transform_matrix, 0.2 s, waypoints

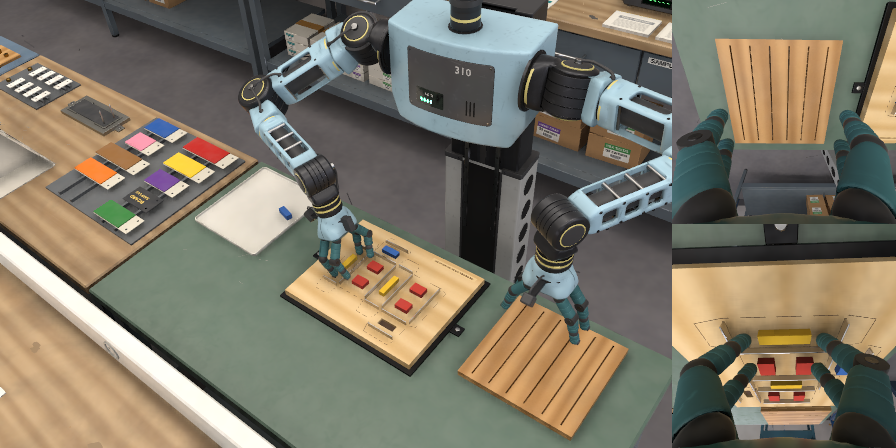R 401 -78 42, 3 35 -94, -99 10 0, 67, tips 19 -41 131, 19 41 131, -19 39 131, -19 -39 131. L 414 356 152, 0 -1 -100, -8 -100 1, 112, tips 18 66 131, 19 -66 131, -19 -66 131, -19 66 131. Base. Camera 1202 594 1124, -55 -48 -68, -58 81 -10
right matrix: -0.097 -0.995 0.034 0.401 -0.933 0.102 0.345 -0.078 -0.347 0.001 -0.938 0.042; gripper: 0.067; thumb: 0.019 -0.041 0.131; index: 0.019 0.041 0.131; middle: -0.019 0.039 0.131; ring: -0.019 -0.039 0.131
left matrix: 0.997 -0.080 -0.003 0.414 -0.080 -0.997 -0.006 0.356 -0.003 0.006 -1.000 0.152; gripper: 0.112; thumb: 0.018 0.066 0.131; index: 0.019 -0.066 0.131; middle: -0.019 -0.066 0.131; ring: -0.019 0.066 0.131
base: 0.000 0.000 0.000

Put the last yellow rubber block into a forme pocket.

right matrix: -0.097 -0.995 0.034 0.401 -0.933 0.103 0.346 -0.078 -0.347 0.002 -0.938 0.042; gripper: 0.064; thumb: 0.019 -0.040 0.131; index: 0.019 0.040 0.131; middle: -0.019 0.040 0.131; ring: -0.019 -0.040 0.131
left matrix: 0.997 -0.080 -0.004 0.414 -0.080 -0.997 -0.005 0.356 -0.003 0.005 -1.000 0.152; middle: -0.019 -0.065 0.131; ring: -0.019 0.065 0.131
